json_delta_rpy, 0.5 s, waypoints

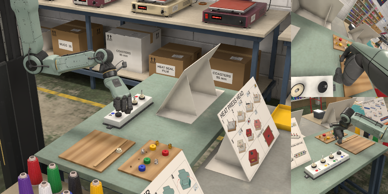R 527 87 95, 0 1 -100, 91 -41 -1, 14, tips 22 33 129, 23 80 131, 8 53 89, -13 48 79. Base. Camera 1587 -1248 988, -52 74 -43, 82 57 -2

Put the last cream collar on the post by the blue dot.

{"arm": {"position": {"x": 46.9, "y": -82.1, "z": -14.9}, "rotation": {"roll": -0.4, "pitch": -0.2, "yaw": -33.6}, "thumb": {"thumb_x": 0.1, "thumb_y": -0.5, "thumb_z": 0.2}, "middle": {"middle_x": 0.0, "middle_y": 0.0, "middle_z": -0.6}, "ring": {"ring_x": 0.0, "ring_y": -0.1, "ring_z": -0.2}}, "base": {"forward": 0.1, "left": 0.0, "turn_left": 0.0}}
